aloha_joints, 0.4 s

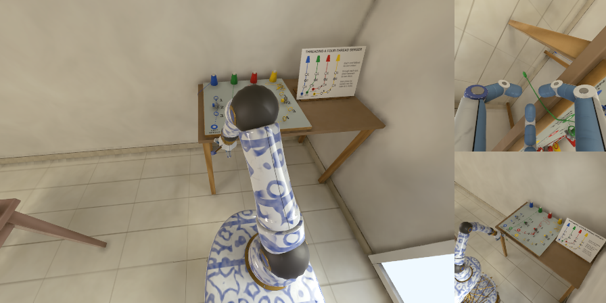R joints -16 36 -7 113 -5 3 11, 596 82 744, 47 2 -88, 88 9 47, 30, tips 0 -23 133, 20 12 133, -20 12 132. Torso joints 412. Base. Head -6 51. Camera 15 142 1430, 62 -7 -78, -11 -99 0
[-0.281, 0.626, -0.120, 1.975, -0.082, 0.058, 0.190, 0.21, 0.000, -0.023, 0.133, 0.020, 0.012, 0.133, -0.020, 0.012, 0.132, 0.412, 0.000, 0.000, 0.000, -0.113, 0.897]

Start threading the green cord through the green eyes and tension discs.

[-0.310, 0.580, -0.142, 2.061, -0.079, 0.022, 0.196, 0.21, 0.000, -0.023, 0.133, 0.020, 0.011, 0.133, -0.020, 0.011, 0.132, 0.412, 0.000, 0.000, 0.000, -0.111, 0.897]
